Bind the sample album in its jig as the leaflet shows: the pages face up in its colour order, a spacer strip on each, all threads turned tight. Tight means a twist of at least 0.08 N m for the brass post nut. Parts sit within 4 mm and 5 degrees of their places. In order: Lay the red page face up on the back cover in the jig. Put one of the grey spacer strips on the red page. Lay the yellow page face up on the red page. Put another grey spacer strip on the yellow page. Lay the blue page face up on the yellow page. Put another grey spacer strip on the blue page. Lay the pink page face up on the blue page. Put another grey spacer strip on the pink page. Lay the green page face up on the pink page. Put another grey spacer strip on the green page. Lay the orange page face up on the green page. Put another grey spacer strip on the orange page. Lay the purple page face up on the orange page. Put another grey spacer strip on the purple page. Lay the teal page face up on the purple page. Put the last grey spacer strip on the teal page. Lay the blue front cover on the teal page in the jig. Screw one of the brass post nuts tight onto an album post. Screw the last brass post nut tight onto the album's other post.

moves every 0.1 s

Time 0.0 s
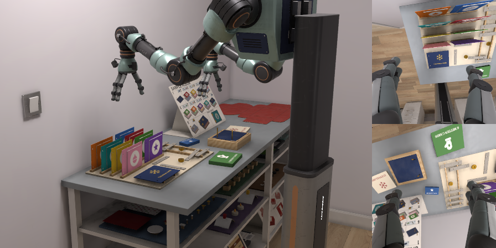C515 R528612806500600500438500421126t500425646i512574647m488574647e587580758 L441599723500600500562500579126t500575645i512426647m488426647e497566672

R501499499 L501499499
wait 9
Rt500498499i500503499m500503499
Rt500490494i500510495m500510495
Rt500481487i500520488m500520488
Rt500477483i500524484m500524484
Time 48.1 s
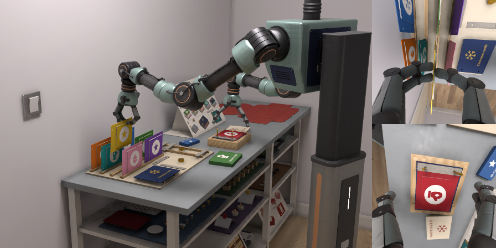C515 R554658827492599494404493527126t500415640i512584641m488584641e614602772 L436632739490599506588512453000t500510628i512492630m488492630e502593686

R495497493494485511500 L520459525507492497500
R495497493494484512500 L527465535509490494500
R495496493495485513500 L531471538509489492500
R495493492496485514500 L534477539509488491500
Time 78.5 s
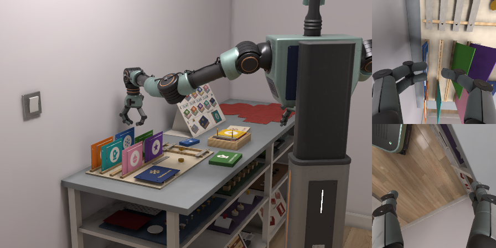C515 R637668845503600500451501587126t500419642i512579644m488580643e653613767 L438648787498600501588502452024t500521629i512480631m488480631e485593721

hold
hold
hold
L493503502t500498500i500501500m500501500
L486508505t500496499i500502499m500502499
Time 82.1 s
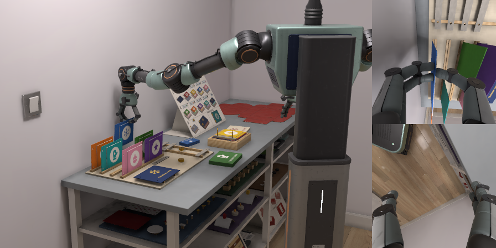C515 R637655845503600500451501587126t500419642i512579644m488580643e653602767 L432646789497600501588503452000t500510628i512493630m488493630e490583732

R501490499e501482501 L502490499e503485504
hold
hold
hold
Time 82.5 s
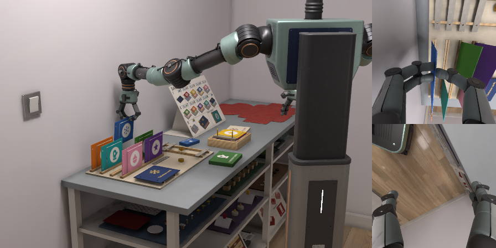C515 R637653845503600500451501587126t500419642i512579644m488580643e653598767 L432644790498600501588503452000t500510628i512493630m488493630e490579732

hold
L502485498502500502500
Rt500496497i500504497m500504497 L504471497503499504500
L506457496503499506500
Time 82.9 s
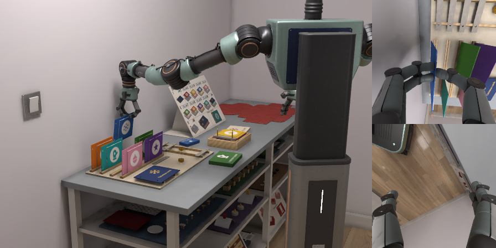C515 R637653845503600500451501587126t500418642i512580643m488580643e653598767 L432639790494600503588506453000t500510628i512493630m488493631e488579727

L513453498504499505500
Ri500502499m500502499 L528463505503498501500
L543479513501497495500
R500499499501497502500 L550490518501496492500
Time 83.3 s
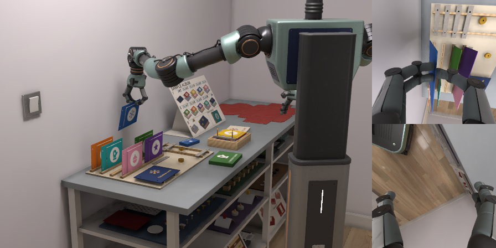C515 R637653845503600500451501587126t500415639i512584641m488584641e653598767 L442625792492599506589510455000t500510628i512493630m488493631e484575718

R499497499503494504500 L553493520501495490500
R497495497505490507500 L553495518500495490500
R495493495506487509500 L553495518500495490500
R495493495506486510500 L552496517500495491500
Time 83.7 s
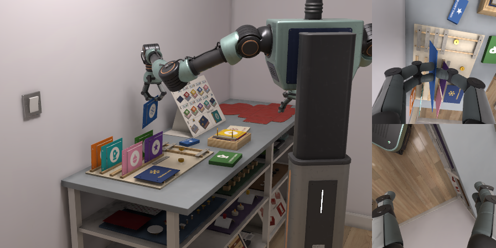C515 R635652844494600506440491580126t500414639i512584641m488584641e654602763 L464623800505600507592498462000t500510628i512493631m488493631e488581722

R495493496507486510500 L552498517500495491500
R495493496507486510500 L552500518500496490500
R494493496506485510500 L552501519500496490500
R494493497506485510500 L553501519501495491500t500495499i500506497m500506497
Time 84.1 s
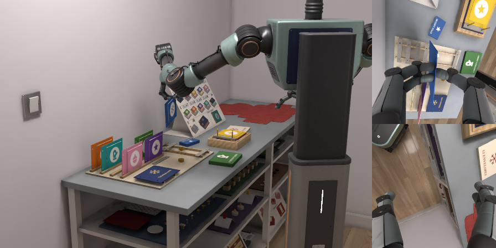C515 R632649843478597513428475564126t500414639i512584641m488584641e656607758 L486623808518598507594485468000t500510628i512493631m488493631e495589730

R495494497506486510500 L552501518501495491500
R494493496507485511500 L553502518500495490500
R494493495507485511500 L553502518500495490500
R495494496507485511500 L552502519500495491500t500493496
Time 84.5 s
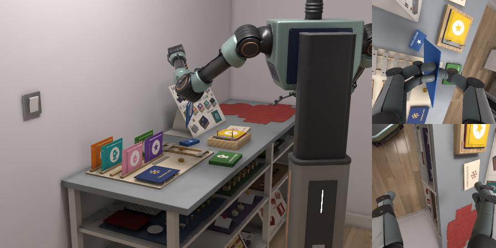C515 R629647842461591515421459545126t500415639i512584641m488584641e660610756 L508624816530595509593473475000t500510630i512495630m488495630e504596737

R494493497507485511500 L553501519501496491500
R495494497506486510500 L553501518501496491500
R494494497506486510500 L552501518501495491500
R494494497506486510500 L551502518500495491500
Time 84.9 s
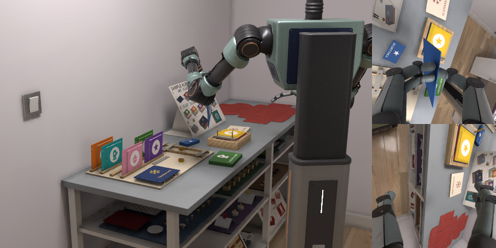C515 R626644841446583514421444524126t500415639i512584641m488584641e665611755 L530625824541590512590461481000t500510631i512495630m488495630e517602744

R494493497507485511500 L552502518500495490500
R495493497507485510500 L551502518500495491500
R494494496507485510500 L552503518501495491500
R494494497506486510500 L552503518501496491500t500492495
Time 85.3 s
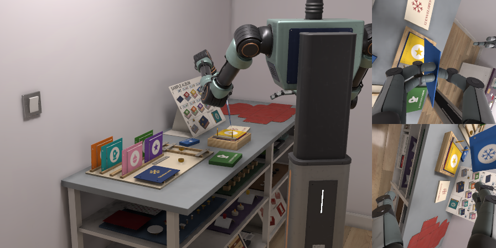C515 R623641840432573508427432500126t500415639i512584641m488584641e669610757 L551627833552584515585450487000t500510631i512495630m488495630e531605749

R494494497506486510500 L551504518501495491500
R494493497506486510500 L552505518501495491500
R494494497506487509500 L552507517500495491500
R496495498505490507500 L551507517500495491500
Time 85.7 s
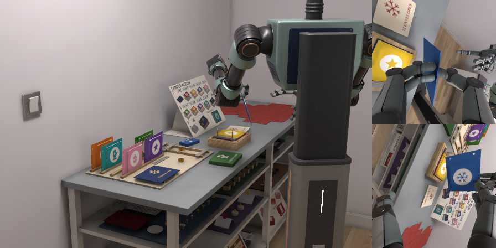C515 R620639839422562499439423481126t500415639i512584641m488584641e671608760 L573629841561577519579439492000t500510631i512495630m488495630e545607753

R497496498503493505500 L551507518501495491500
L549508518501495491500
R499498499501499501500 L548508516501496491500
L539507513500496493500
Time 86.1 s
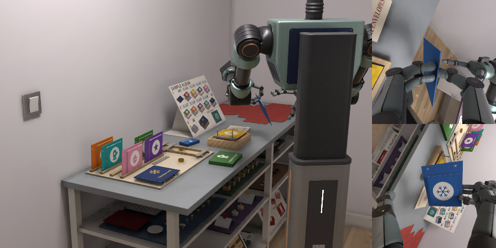C515 R619638839419559496444421475126t500415639i512584641m488584641e672607762 L594633848569568524571429497000t500510631i512495630m488495630e557606756

L529505509500497495500
R500499498 L515502505t500492493i500504498m500504498
hold
hold
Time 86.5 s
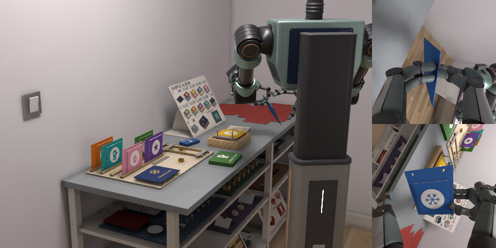C515 R619638839419559496444421475126t500415639i512584641m488584641e672607762 L602635851571565525568426499000t500510631i512495630m488495630e561605757

hold
R500499499 L500499498
hold
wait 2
Li500503499m500503499
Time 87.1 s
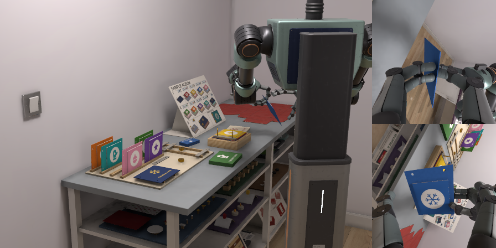C515 R619638839419559496444421475126t500415639i512584641m488584641e672607762 L602635851571565525568426499000t500510631i512495630m488495630e561605757

hold
R499499498 L498499499
hold
hold
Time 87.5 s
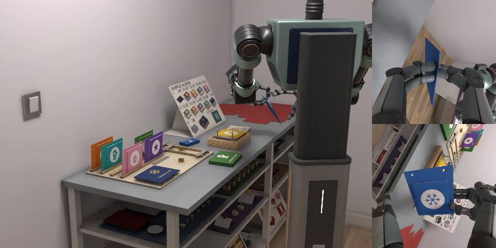C515 R619639839419559496444421475126t500415639i512584641m488584641e671607761 L601635851571565525568426499000t500510631i512495630m488495630e561605757

hold
R495504499501499501500t500505503i500496502m500496502
R490510500502497503500t500506504i500495503m500495503
R486515500503496504500t500506504
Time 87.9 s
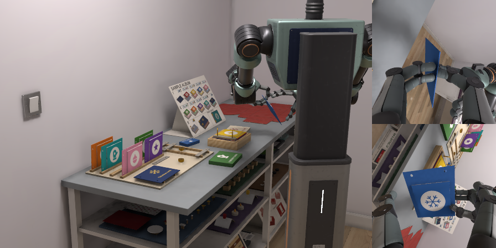C515 R617641839418557495446420473126t500418642i512581642m488581642e671607762 L601635851571565525568426499000t500510631i512495630m488495630e561605757

R485516501503496505500t500504502i500497502m500497502 Lt500491492
R487514500503496504500t500504502i500497502m500497502
R490510500503497503500i500496502m500496502
R495505499t500502501i500496502m500496502
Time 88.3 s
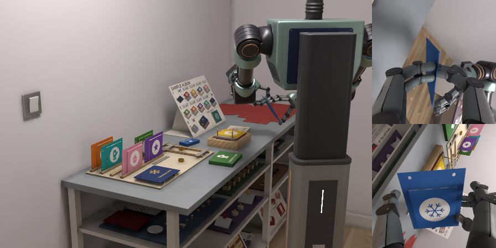C515 R612646840415553493452419467126t500423644i512578644m488578644e668604765 L601635851571565525568426499000t500510630i512494630m488494630e561605757

Rt500503501i500496502m500496502
Rt500503501
Rt500503500i500494501m500495501
R500499498t500503500i500494500m500494500
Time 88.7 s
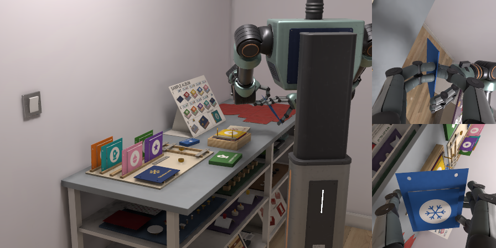C515 R611647840415552493453419466126t500427646i512572647m488573646e668603765 L601635851571565525568426499000t500510630i512494630m488494630e561605757

Rt500505500i500495500m500495500
Ri500495500m500495500
Rt500504500i500495500m500495500
Rt500503500i500495500m500495500
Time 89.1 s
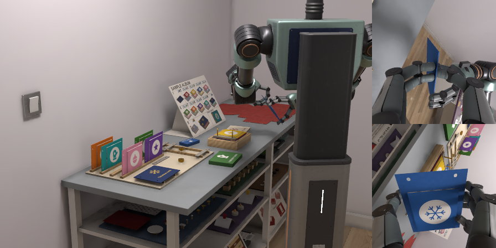C515 R611647840415552493453419466118t500431646i512566647m488567647e668604765 L601635851571565525568426499000t500510630i512494630m488494631e561605757

Rt500500501i500499500m500499500
Rt500505502i500497501m500496501
Rt500511503i500493502m500493502
Rt500513503i500491502m500491502
Ri500489502m500489502
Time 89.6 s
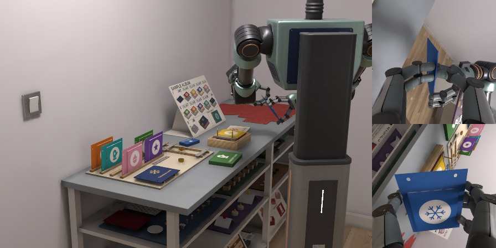C515 R611647840415553493452419466115t500433646i512565647m488565646e668604765 L601635851571565525568426499000t500509630i512494631m488494631e561605757

Rt500512502 Lt500493494i500503499m500503499
L500498498t500498499i500501500m500501500
R501500499 L499498498t500501500i500499500m500499500
R506506502499502499500 L499497498t500502500i500498500m500498500
R511513505497505498500 L497496498t500504500i500496500m500496500
R512511504495509495500 L492492496t500505500i500495500m500495500
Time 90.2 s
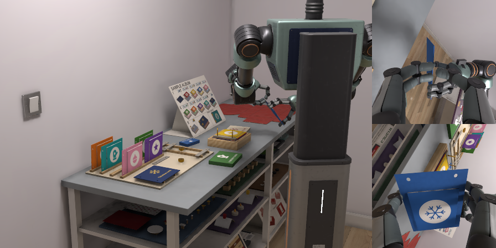C515 R614651842416554495449419471114t500433646i512564647m488565646e669603766 L600634851571565525568426499004t500512630i512491631m488491631e561605757

R510504501494513493500 L487488494t500509500i500490500m500490500
R508500499493515492500 L482488491502504503500t500506500
R507499498492516492500 L481492490503509506500
R507499499492516491500 L485501492503514509500
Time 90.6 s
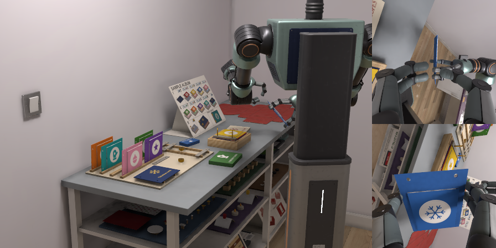C515 R617652842422562505438423489114t500433646i512564647m488565646e670608760 L594630848570568523570429493019t500519630i512483631m488483631e557605756

R508500500492515491500 L490509495503516510500
R509500501492515492500 L494512495504516511500
R509500500492515492500 L495512494504516511500
R508500499492515492500 L495512493504516511500
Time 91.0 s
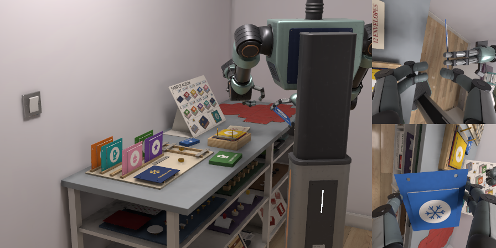C515 R621653843434574514428432516114t500433646i512564647m488565646e668611755 L590636846562578510577443470020t500519630i512482631m488482631e557602760

R508499499492515491500 L493511494504517511500
R507499500493515491500 L493512494504516511500
R508500501493515491500 L494512494504516512500
R508501500492515492500 L495513493504516512500
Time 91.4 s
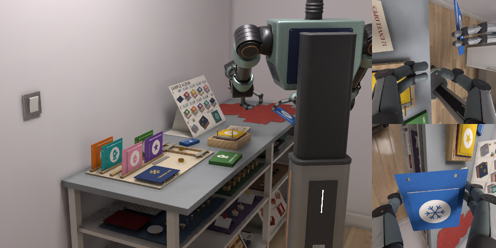C515 R625653843447583518426445539114t500433646i512564647m488565646e664612753 L587642844550587501575458449020t500519630i512482631m488482631e559599763

R508500500492515492500 L495511494504516511500
R508500500492516491500 L494512494504516511500
R507499501492515491500 L494512494505516511500
R507500500492515491500 L494512493505516511500
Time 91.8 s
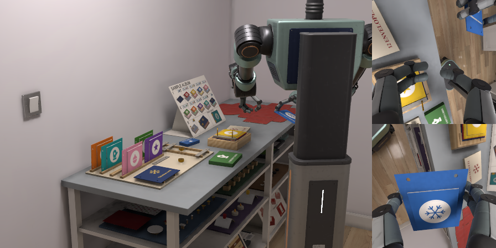C515 R628654844462591518432459560114t500433646i512564647m488565646e661611754 L584647841536593497566473430020t500519630i512482631m488482631e562598763

R508500501493515491500 L494512493504516511500
R508500500492515491500 L495512493504517512500
R508500501492515492500 L495513494504516512500
R508500501492515492500 L495512494504516511500
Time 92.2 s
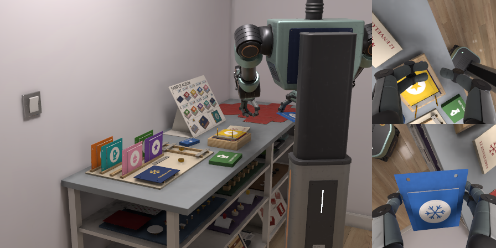C515 R632655845477596514443475578114t500433646i512564647m488565646e658608757 L582653839519598496551487415020t500519630i512482631m488482631e567599762

R508500500492515491500 L494512493504516511500
R508500501493515491500 L494512493504515511500
R508500501493515491500 L495511493504514510500
R508500501493515492500 L496508495503511508500
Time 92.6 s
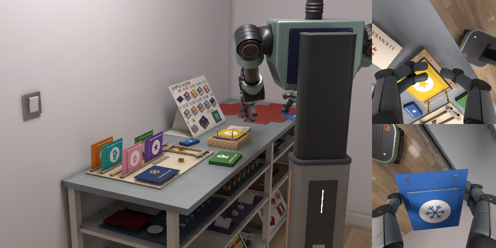C515 R636655845491599506460491591114t500433646i512564647m488565646e655603762 L579658837504600499533498405020t500519630i512482631m488482631e571602758

R507500501493513493500 L498505496502508506500
R505500500494510494500 L499502498
R504499500496507496500
R502499499499504498500 L500499498500500500500
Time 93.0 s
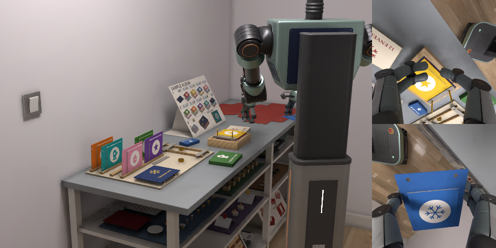C515 R638656846499600499472500596114t500433646i512564647m488565646e655598767 L578659837500600500528500404020t500519630i512482631m488482631e573603757

hold
hold
L500499499
hold
B500498506
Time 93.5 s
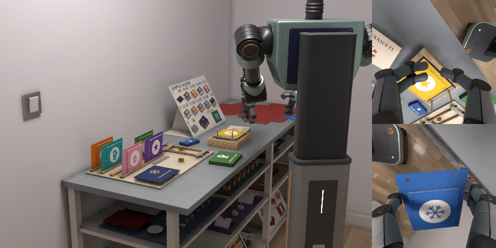C515 R638656846499600500473500596114t500433646i512564647m488565646e655598767 L578659836500600500528500404020t500519630i512482631m488482631e573603756

B500494516
B501490529
B501487540
B501483550
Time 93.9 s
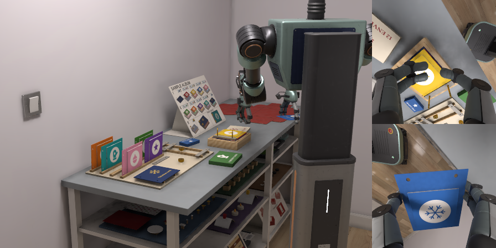C515 R630656847499600500466500594114t500433646i512564647m488565646e652598770 L571659834500600500535500406020t500519630i512482631m488482631e571603754

B502479560
B502477568
B503476573
B503474579
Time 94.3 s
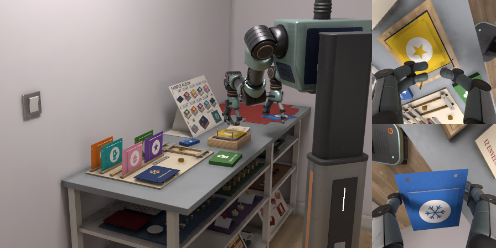C515 R610656849499600500449500586114t500433646i512564647m488565646e646598777 L554659824500600500552500414020t500519630i512482631m488482631e569603745

B503472582
B503473582
B503474580
B503475576
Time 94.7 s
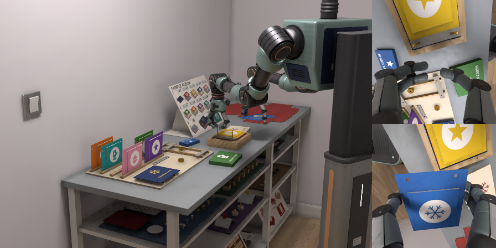C515 R583656845499600500430500571114t500433646i512564647m488565646e635598784 L535659808500600500570500429020t500519630i512482631m488482631e568603735

B502475572
B502478565
R501498499500500500500 B502481557
B501484548
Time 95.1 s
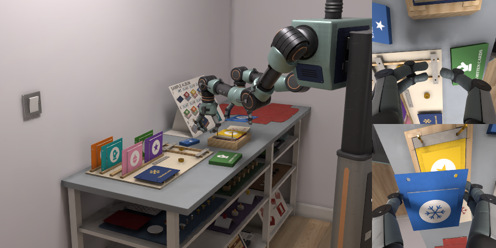C515 R563656837500600499417500556114t500433646i512564647m488565646e626598788 L523659792500600500583500444020t500519630i512482631m488482631e570603727

B501488537
B500492526
B500496513
hold
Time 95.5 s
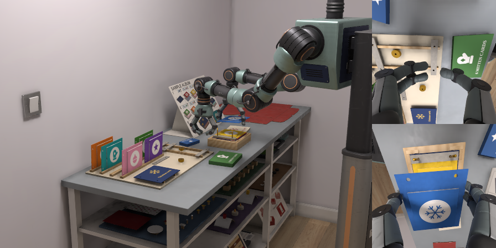C515 R555656833500600499413500550114t500433646i512564647m488565646e622598788 L519660784500600500587500451020t500519630i512482631m488482631e571603723

hold
hold
hold
hold
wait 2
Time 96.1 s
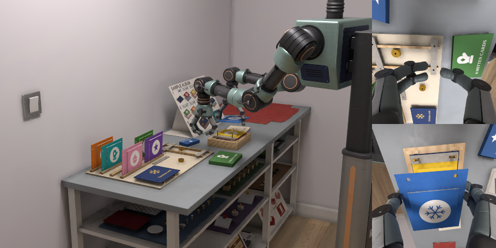C515 R555656833500600499413500550114t500433646i512564647m488565646e622598788 L519659784500600500587500451020t500519630i512482631m488482631e571603723

R497499497500499500500 L500505498
R493499495500498500500 L499513497500499500500
R493499496 L498520495
R497498498501499500500 L497521495500499500500
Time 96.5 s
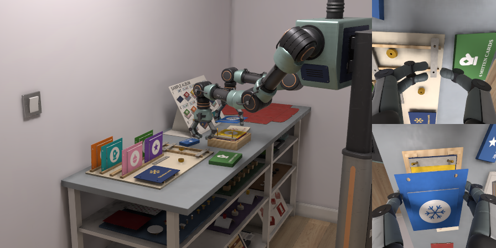C515 R553656832500600499412500548114t500433646i512564647m488565646e620596789 L518666783500600500588500452020t500519630i512482631m488482631e570603722

L498518496500499500500
L500513497
L501506498
hold
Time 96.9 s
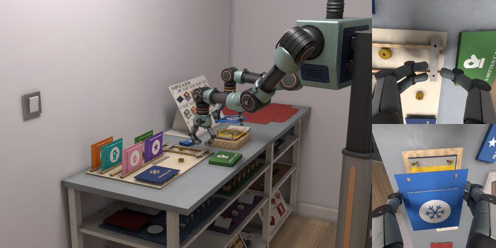C515 R553656832500600500412500548114t500433646i512564647m488565646e620596788 L518671783500600500588500452020t500519630i512482631m488482631e569603722

hold
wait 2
R499503494500500502500 L501507498
R497507490499501504500 L500515498501499500500
R496509487499501505500 L500518498
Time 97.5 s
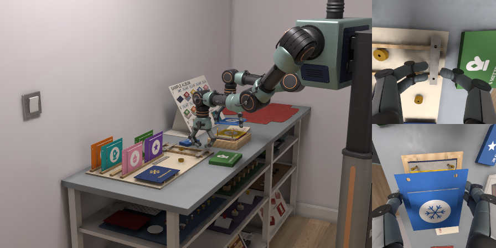C515 R552658829497600499413497548114t500433646i512564647m488565646e621598787 L517675782500600501588500453020t500519630i512482631m488482631e568603721

R496507489500501505500 L500516498502500500500
R498508492 L501514499
R500509497501500501500 L502511499
R501509499 L501505500
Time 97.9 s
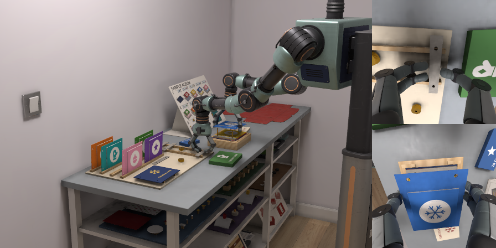C515 R551662827493600500413494549114t500433646i512564647m488565646e622600784 L518681782501600502588500453020t500519630i512482631m488482631e567603721

R501509500501500500500
R501505500
hold
hold
hold
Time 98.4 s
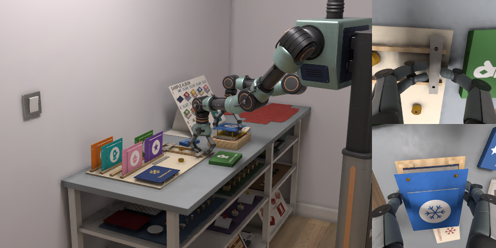C515 R551664827493600500413494549114t500433646i512564647m488565646e622600784 L517681782500600502588501453020t500519630i512482631m488482631e566602721

R501505498502500499500t500510502 L502499499t500494500i500505500m500505500
R501511498503500499500t500508502i500491502m500490502
R501512498503500499500m500491502 Lt500494500i500505500m500506500
R501511499502500499500t500507502i500492502 Lt500499499i500501499m500501499
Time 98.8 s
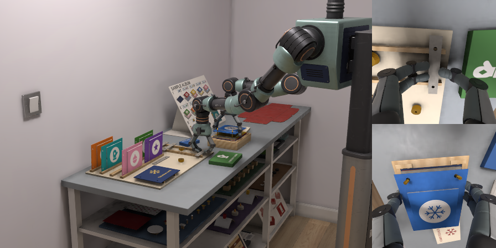C515 R551668827495600503413494549115t500433646i512564647m488565647e622600784 L517681782500600502588501453015t500516631i512484632m488485632e567602721

R501506499m500492502 Lt500497497i500502498m500503498
Ri500493502 Li500503498
Ri500494501m500493501 Lm500504498
Rt500507501
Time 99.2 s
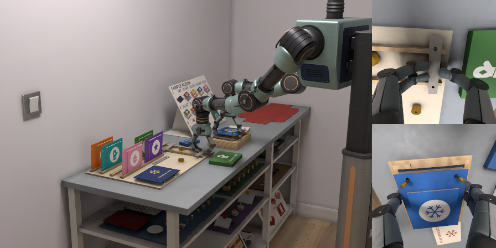C515 R550670827495600504413494549115t500432646i512564647m488564647e621599784 L517681782500600502588501453014t500516630i512485631m488485631e567602721

Rt500505501i500495501m500495501 L501498499
R501500499t500502501i500498501m500498501 L501494499
Rt500499500i500501500m500501500 L501487499t500496498i500503499
Rt500498500i500502500m500502500 L501478499500500500500
